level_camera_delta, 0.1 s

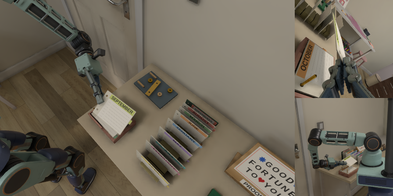R -173 554 328, 38 23 -89, -28 -89 -35, 2. Base. Camera 676, 1 86 52, 100 -2 0

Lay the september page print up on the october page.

R492503509488502514498 B500500500
